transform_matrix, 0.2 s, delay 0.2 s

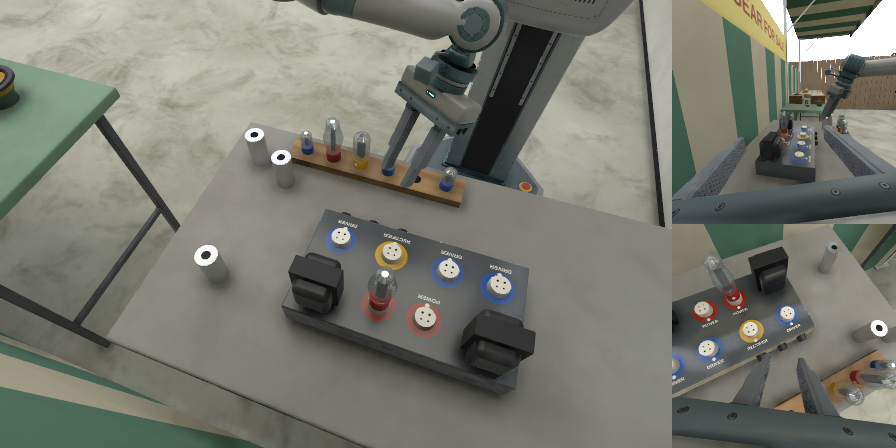R 602 -143 167, 37 -19 -91, -47 -88 -1, 43. L 660 340 253, 32 -94 -7, -94 -33 12, 128. Base. Camera 1045 -39 701, -47 -25 -85, -44 90 -2
right matrix: 0.802 -0.469 0.371 0.602 -0.429 -0.883 -0.188 -0.143 0.416 -0.008 -0.909 0.167; gripper: 0.043
left matrix: 0.132 -0.937 0.323 0.660 -0.028 -0.330 -0.944 0.340 0.991 0.115 -0.070 0.253; gripper: 0.128
base: 0.000 0.000 0.000

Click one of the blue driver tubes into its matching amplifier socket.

right matrix: 0.764 -0.551 0.336 0.503 -0.505 -0.835 -0.220 -0.169 0.402 -0.001 -0.916 0.120
left matrix: 0.130 -0.937 0.324 0.660 -0.029 -0.330 -0.943 0.340 0.991 0.114 -0.070 0.254
